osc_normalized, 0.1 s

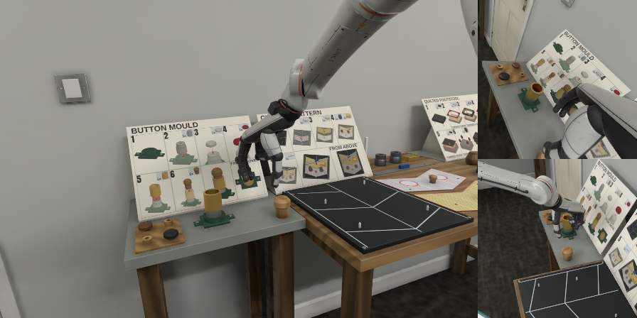R 671 -229 122, 0 0 -100, 98 17 0, 71, tips 21 20 177, 34 112 178, 9 112 178, -14 58 93, -30 55 83. Camera 117 244 373, 78 -57 -26, -60 -80 -6

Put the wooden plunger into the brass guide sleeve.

[-0.052, -0.077, -0.043, 0.000, 0.000, 0.000, -0.04, 0.000, 0.000, 0.000, 0.000, 0.000, 0.000, 0.000, 0.000, 0.000, 0.000, 0.000, 0.000, -0.003, 0.000, 0.009]
